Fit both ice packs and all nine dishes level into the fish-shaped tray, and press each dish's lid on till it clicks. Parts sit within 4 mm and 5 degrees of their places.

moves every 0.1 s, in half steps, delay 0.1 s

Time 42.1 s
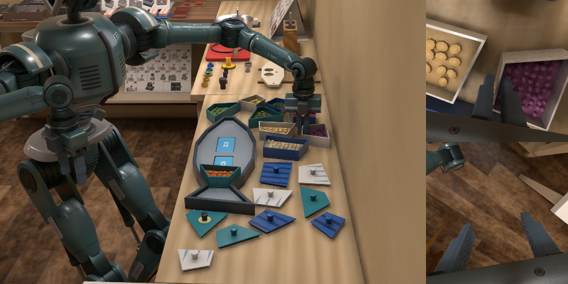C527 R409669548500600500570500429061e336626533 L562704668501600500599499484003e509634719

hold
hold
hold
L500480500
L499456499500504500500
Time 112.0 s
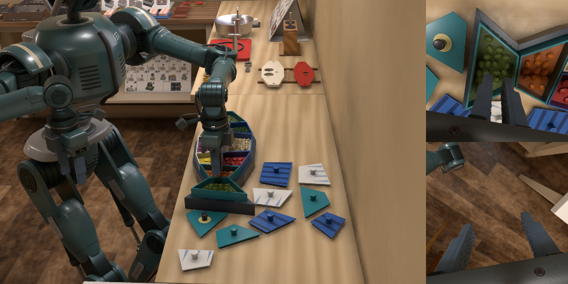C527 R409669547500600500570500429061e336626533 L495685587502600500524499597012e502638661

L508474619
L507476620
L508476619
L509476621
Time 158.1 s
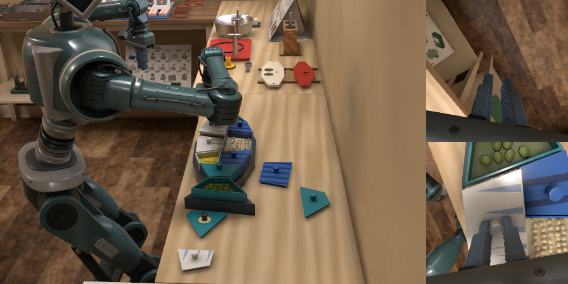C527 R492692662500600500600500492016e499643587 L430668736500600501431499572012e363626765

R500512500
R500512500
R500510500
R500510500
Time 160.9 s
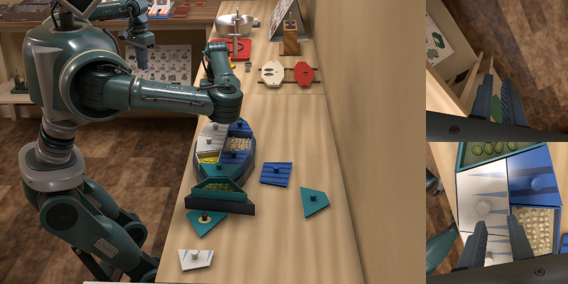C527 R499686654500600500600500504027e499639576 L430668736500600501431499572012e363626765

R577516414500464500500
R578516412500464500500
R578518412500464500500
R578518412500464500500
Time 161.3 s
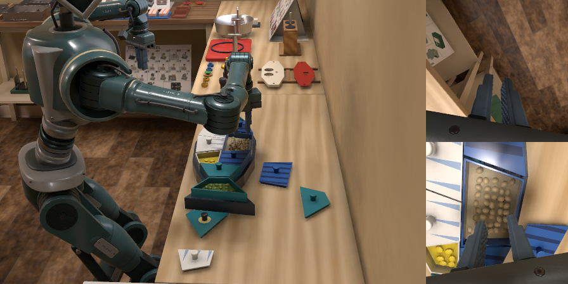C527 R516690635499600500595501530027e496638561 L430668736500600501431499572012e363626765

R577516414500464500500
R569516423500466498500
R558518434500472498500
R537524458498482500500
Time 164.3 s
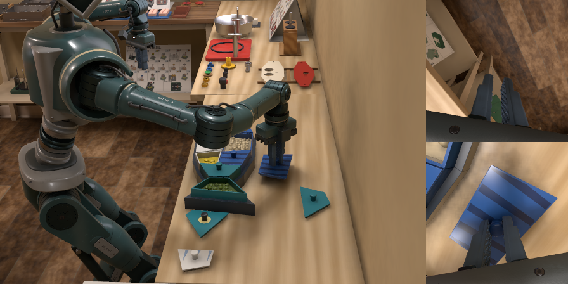C527 R534696614500600500586500552016e493638552 L430668736500600501431499572012e363626765

R480448522500570500500
R477472525501578502500
R475484525501580502500e504492507
R475492525500582500500
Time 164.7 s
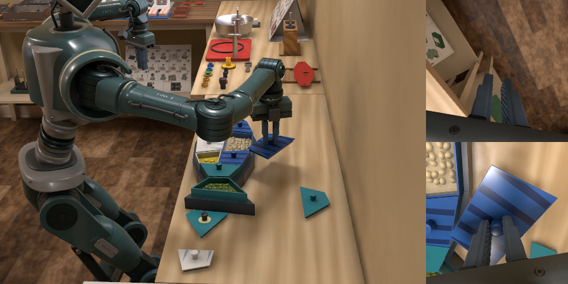C527 R530686619499600500600501502016e494636553 L430668736500600501431499572012e363626765

R477492527500582500500
R477492527500580500500
R475492525500580500500
R475492525500582500500
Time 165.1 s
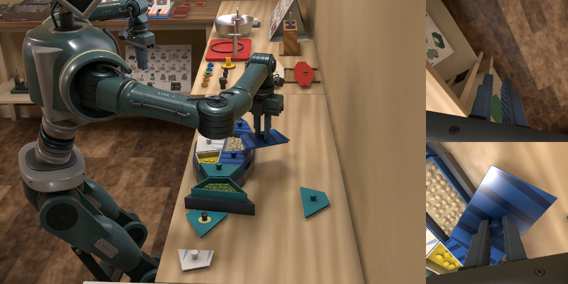C527 R525684624500600500584500445016e495636556 L430668736500600501431499572012e363626765

R475492525500582502500
R475492525500582502500
R475492525500582500500
R477490525500582500500
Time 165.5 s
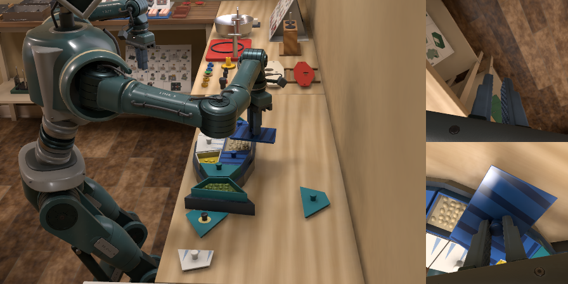C527 R519683630500600500537500407016e496637559 L430668736500600501431499572012e363626765

R477490525500582500500
R475492525500582500500
R475494525500582500500
R475498525500580502500
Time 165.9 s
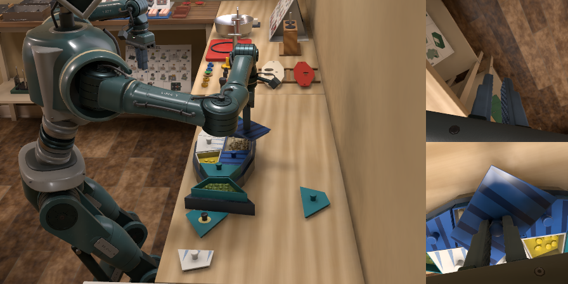C527 R514681635500600500477500403016e497638563 L430668736500600501431499572012e363626765

R478506523500578502500
R481526520500568500500
R486544515500552500500
R492546508500532500500
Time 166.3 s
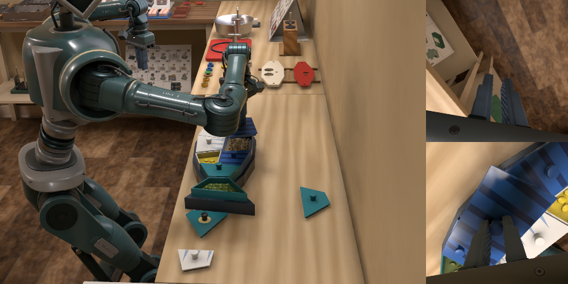C527 R509684640500600500431500428016e497642567 L430668736500600501431499572012e363626765

R497536505500514500500
R498522501
hold
hold
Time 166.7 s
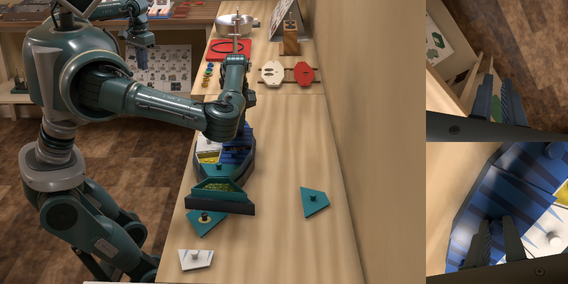C527 R509691641500600499424500435016e497644567 L430668736500600501431499572012e363626765

hold
R500500500
R502504500500502500500
R502508500
R500510500
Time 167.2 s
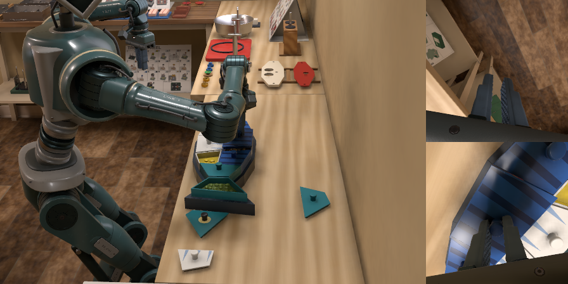C527 R509692641500600500423500436016e497645567 L430668736500600501431499572012e363626765

R500512500
R500512500
R500510500
R500508500
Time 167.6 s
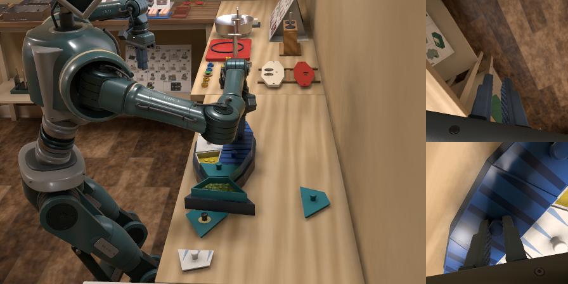C527 R509694641500600499424500436016e496646567 L430668736500600501431499572012e363626765

R500508500
R500508500
R500512500
R500514500
R500518500
R500520500
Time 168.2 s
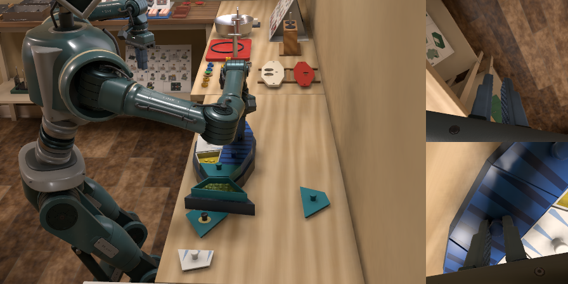C527 R509695641500600500424500436016e496646567 L430668736500600501431499572012e363626765

R502500500
hold
hold
hold
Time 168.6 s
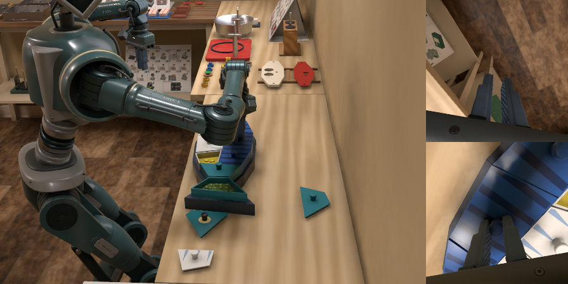C527 R509695641500600500423499436016e496646567 L430668736500600501431499572012e363627765

hold
hold
R500500500500500500511
hold
hold
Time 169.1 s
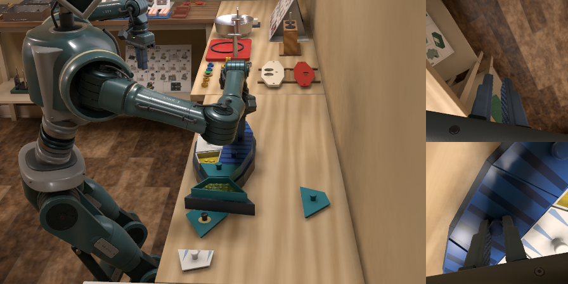C527 R509695641500600500423500436022e496646567 L430668736500600501431499572012e363626765

hold
hold
hold
R500478498
R504458493500502500500
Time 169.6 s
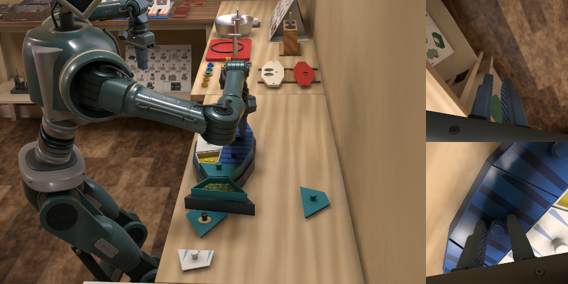C527 R509693641500600500424499436027e497645567 L430668736500600501431499572012e363626765

R522458470500512500500
R541474444500522500500
R560494418500530500500
R570510402500536500500
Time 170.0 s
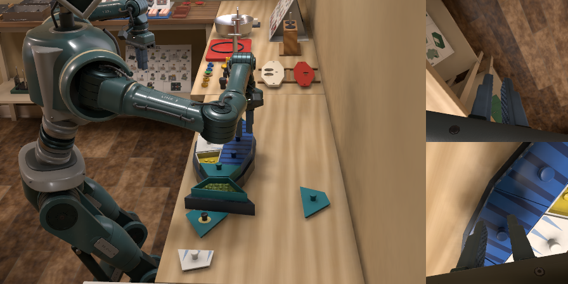C527 R517687630500600500415500447027e495642559 L430668736500600501431499572012e363626765

R573518397500538500500
R573522397500538500500
R573520399500538500500
R573520397500538500500
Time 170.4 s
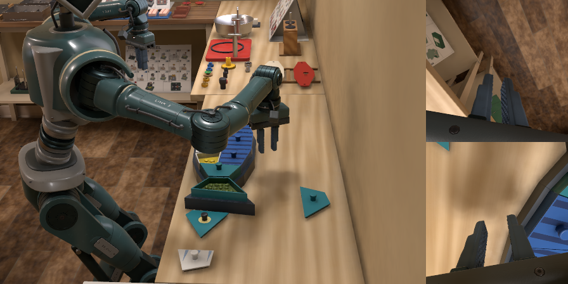C527 R533692608499600500404499473027e490641546 L430668736500600501431499572012e363626765

R573520397498538500500
R573520399499538498500
R570520404499536498500
R561518412500534500500
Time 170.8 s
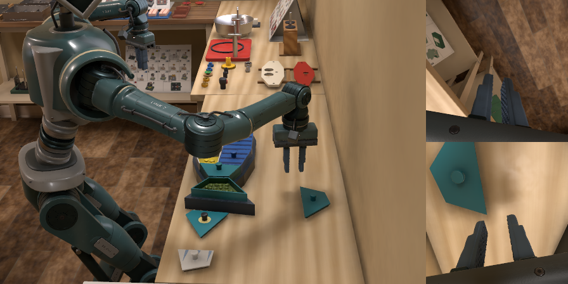C527 R548696586499600500400499501027e487641542 L430668736500600501431499572012e363626765

R548514434500526500500
R531508458498516500500
R515504481
R505502495500502498500
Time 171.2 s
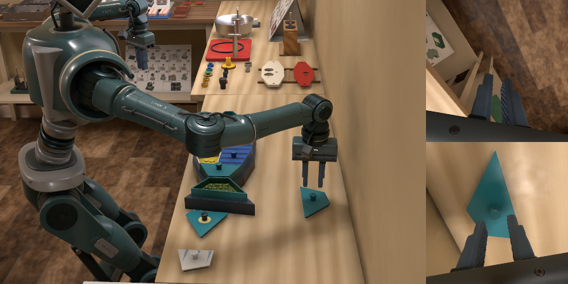C527 R555698576499600499401499515027e488641544 L430668736500600501431499572012e363626765

hold
hold
R500514502
R500528502498500501500
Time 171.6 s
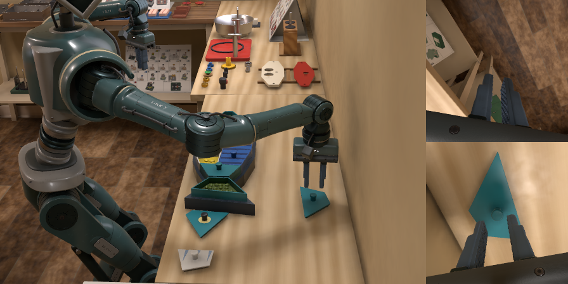C527 R556699576500600500401500515027e488641543 L430668736500600501431499572012e363626765

R500536502
R500534502
R500530500
R500524498
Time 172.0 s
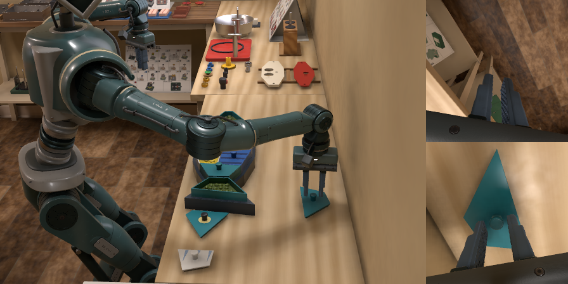C527 R555706576499600499401499515027e488644545 L430668736500600501431499572012e363626765

R500514498
hold
hold
R500500502500500498473
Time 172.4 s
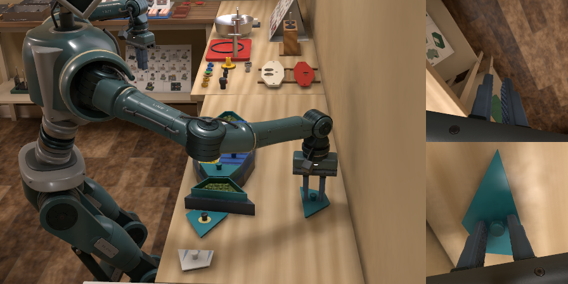C527 R556708576499600499401499515027e488645545 L430668736500600501431499572012e363626765

hold
hold
hold
hold
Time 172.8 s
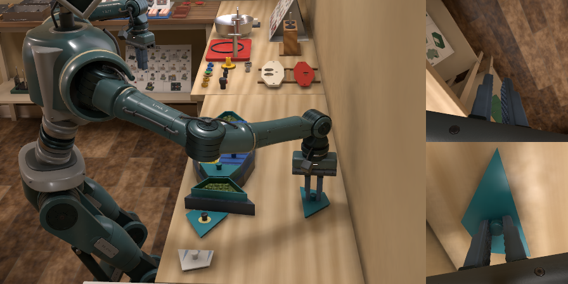C527 R555708576500600499401500515016e488645545 L430668736500600501431499572012e363626765

hold
R494480500500496500500
R482458499500488500500
R452442502500470500500
R420440505500450500500
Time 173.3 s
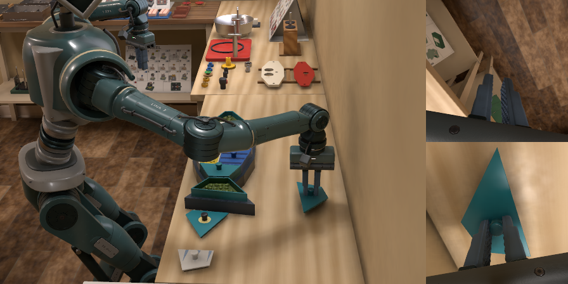C527 R551701576500600499400500504016e485642539 L430668736500600501431499572012e363626765

R396448505500434502500
R381458505501426502500
R375466506501420502500
R374470508501420502500
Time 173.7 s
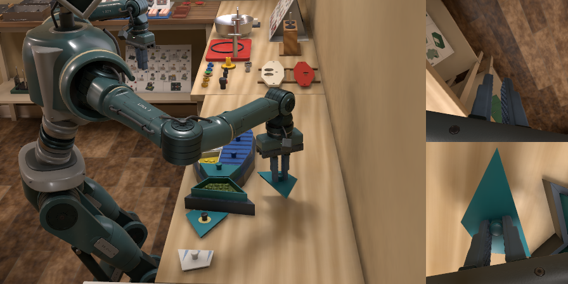C527 R527691577501600499411501454016e473635524 L430668736500600501431499572012e363626765

R374474508500420502500
R377480506500422502500
R391492506501432502500
R414506505501444502500
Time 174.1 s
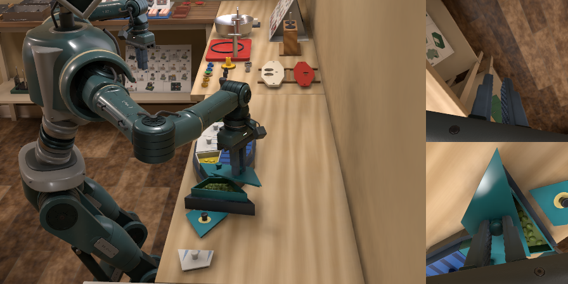C527 R502687578501600500449500414016e460628515 L430668736500600501431499572012e363626765

R446520503500464502500
R471526501500482502500
R487520501
hold
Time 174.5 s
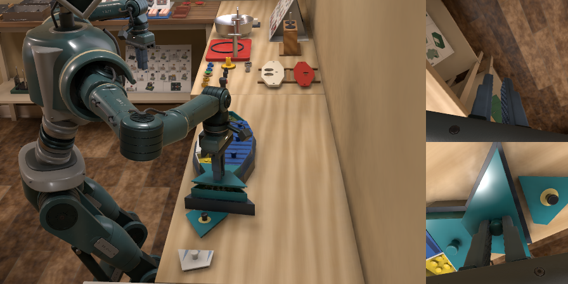C527 R494691579500600500465500406016e457626514 L430668736500600501431499572012e363626765

R500500500500498500500
hold
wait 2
R502502500
R502506499498498500500
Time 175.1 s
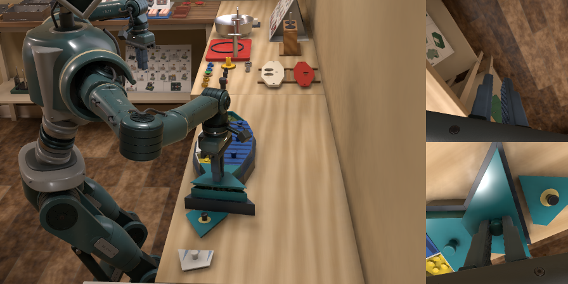C527 R494691579500600500466500406016e457626514 L430668736500600501431499572012e363626765

R502510499
R500512500
R500512500
R498512500
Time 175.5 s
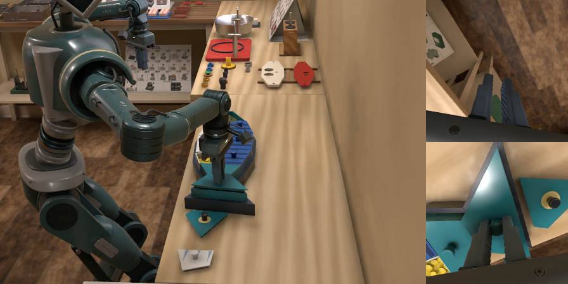C527 R494693579500600499467499406016e458627514 L430668736500600501431499572012e363626765

R498512500502502500500
R498510500
R500510498
R500512498
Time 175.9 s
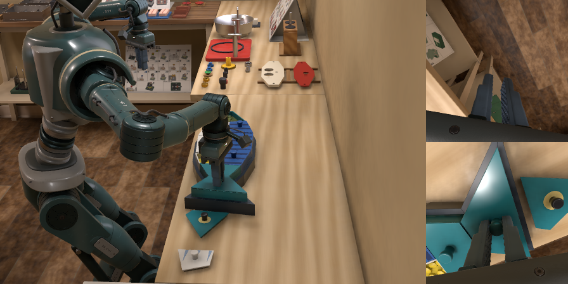C527 R494695579500600500466500406016e457627514 L430668736500600501431499572012e363626765

R500514500500500502500
R500516500
R500500498500500500500
hold
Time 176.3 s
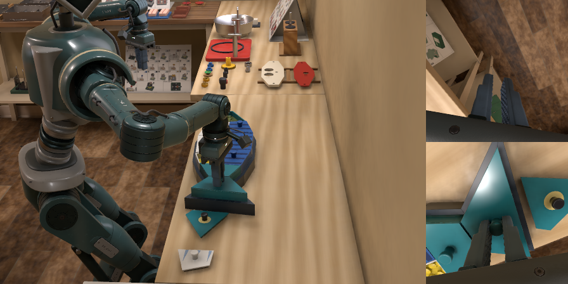C527 R494695579500600500466500406016e457627514 L430668736500600501431499572012e363627765

hold
hold
hold
hold
R500502498500500502511
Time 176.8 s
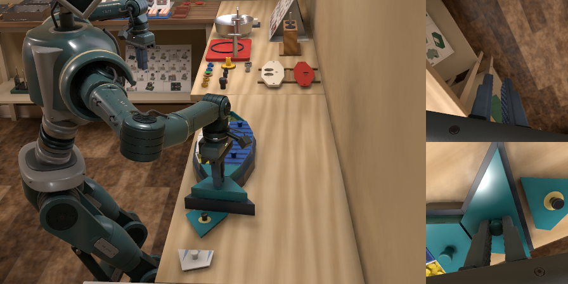C527 R494695579500600500466500406016e457627514 L430668736500600501431499572012e363626765

hold
hold
hold
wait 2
R500476500
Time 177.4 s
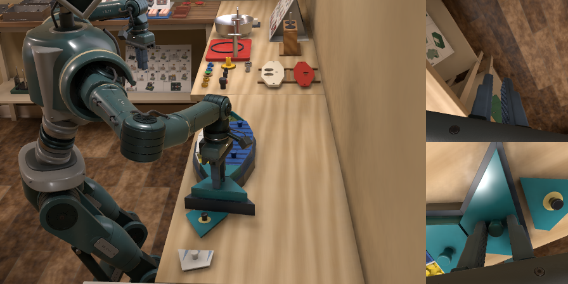C527 R494695578499600500466499406027e458627514 L430668736500600501431499572012e363626765

R499454498500498500500
R494448484500488500500
R490458465500476500500
R483486430500454500500
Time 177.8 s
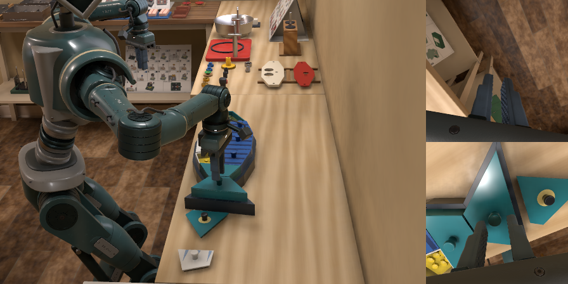C527 R493686576499600500472499404027e453623512 L430668736500600501431499572012e363626765

R476512399500436500500
R472526384500426500500
R471530379500420500500e401440494
R469530377500418500500e409456500
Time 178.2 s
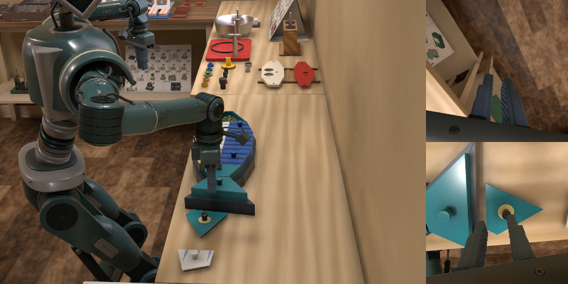C527 R488689554499600500519500402027e431609508 L430668736500600501431499572012e363626765

R471530377500420500500
R472528384500422500500
R473526394498428500500
R479520418498444500500
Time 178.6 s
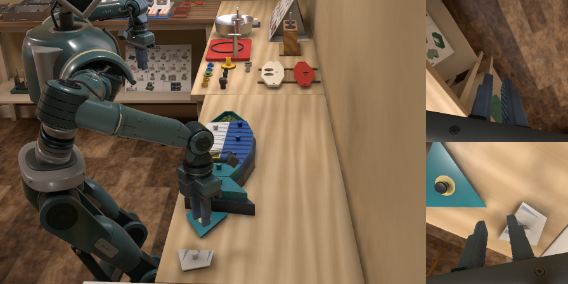C527 R482695529499600500569501428027e418603509 L430668736500600501431499572012e363626765

R487512445500464500500
R495506472500482500500
R498502491
hold
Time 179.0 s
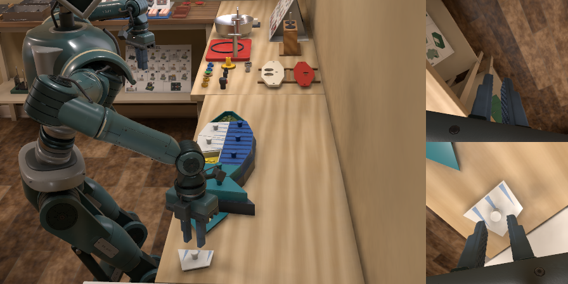C527 R479698519499600500584501446027e416603510 L430668736500600501431499572012e363626765

hold
hold
R499514504
R497528503
R497536503
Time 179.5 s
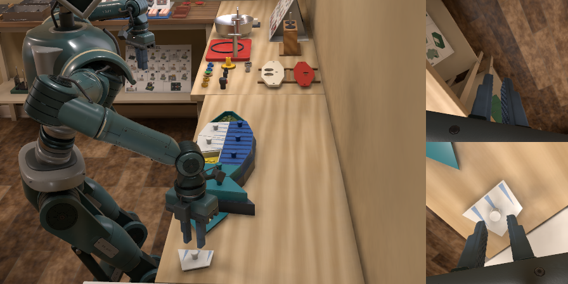C527 R479700519499600500584501446027e417603509 L430668736500600501431499572012e363626765

R500536500e512514495
R500532500
R500524500
R500512500
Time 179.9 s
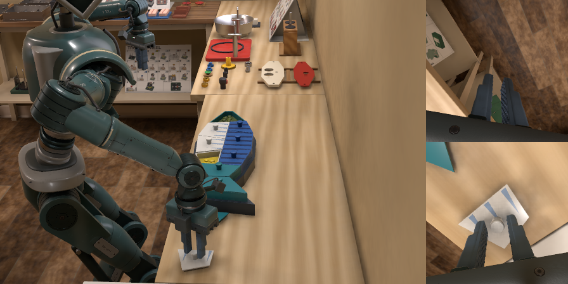C527 R479707519499600500584501446027e420606508 L430668736500600501431499572012e363627765

R500504500
hold
R500500500500500500473
hold
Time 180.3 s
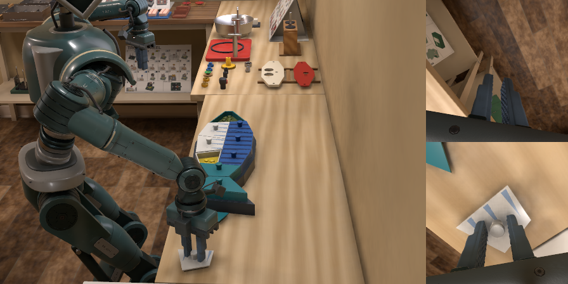C527 R479708519499600500584501446026e421606508 L430668736500600501431499572012e363627765

hold
hold
hold
hold
R500478506500502500500
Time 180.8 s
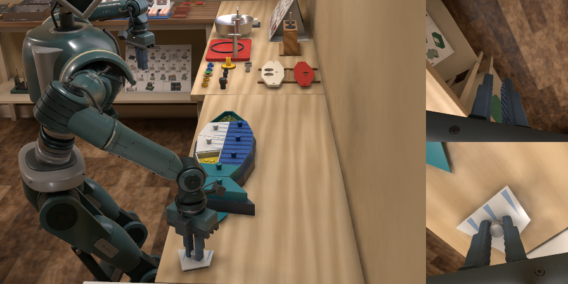C527 R479708519499600500584501446016e421606508 L430668736500600501431499572012e363627765

R500456516500508500500
R503440544500522500500
R508434576500536500500
R509444603500546500500e511502499
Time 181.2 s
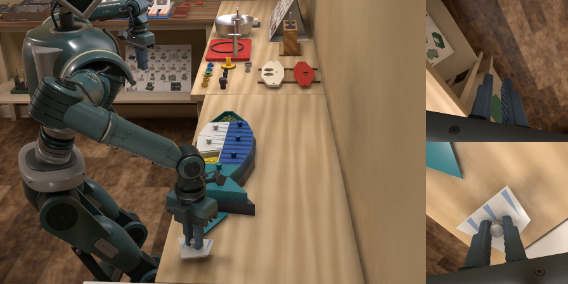C527 R479698526500600500577500436016e418603510 L430668736500600501431499572012e363627765

R510458618502554500500e531518493
R512468625502558500500e556528491
R511472627502560500500e576536494
R511474627500560500500e594552497
